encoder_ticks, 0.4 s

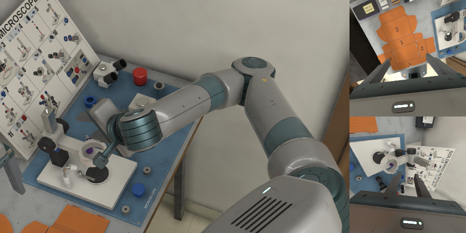R joints 62 50 -62 136 29 -104 -19, 624 -284 1006, 74 -19 -64, 65 0 76, 45. L joints 97 18 -78 94 -82 104 -102, 589 32 1092, 0 0 -100, 0 -100 0, 128. Torso joints 695. Base. Camera 31 258 1969, 35 -54 -77, -84 -55 0
2756,2616,1338,3591,2382,869,1832,45,3155,2258,1159,3122,1116,3226,884,128,695,0,0,2048

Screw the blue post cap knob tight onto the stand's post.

2751,2692,1388,3589,2654,898,1764,45,3155,2258,1159,3122,1115,3226,883,128,696,0,0,2048
